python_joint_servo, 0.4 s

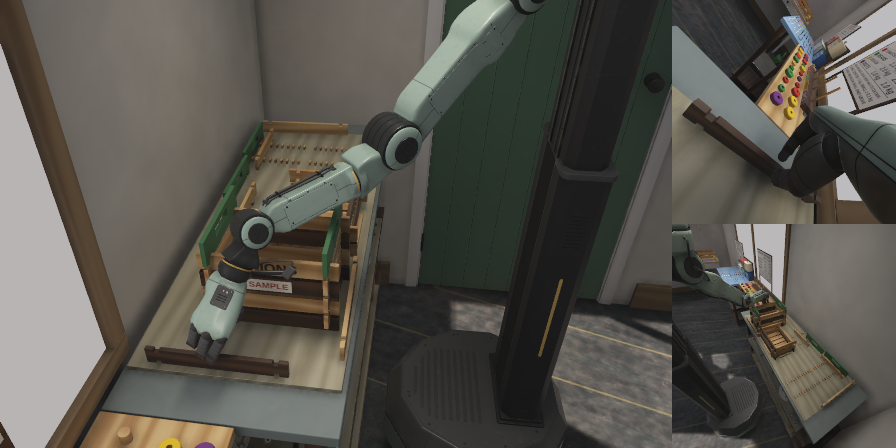R joints -39 42 38 19 -43 -58, 638 511 65, 31 -5 -95, 14 99 -1, 5, tips 19 39 149, 21 74 150, 8 52 90, -13 48 79. Torso joints 787. Base. Camera 294 1272 948, 10 -81 -58, -99 -12 -1
arm.servo_j([-0.684, 0.732, 0.670, 0.327, -0.757, -1.018])
arm.gripper.move(0.005)
arm.move_thumb(0.019, 0.039, 0.149)
arm.move_index(0.021, 0.074, 0.150)
arm.move_middle(0.008, 0.052, 0.090)
arm.move_ring(-0.013, 0.048, 0.079)
torso.move(0.787)
base.move(0.000, 0.000, 0.000)

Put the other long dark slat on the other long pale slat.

arm.servo_j([-0.684, 0.756, 0.582, 0.352, -0.695, -1.050])
arm.move_thumb(0.020, 0.039, 0.149)
arm.move_index(0.021, 0.073, 0.150)
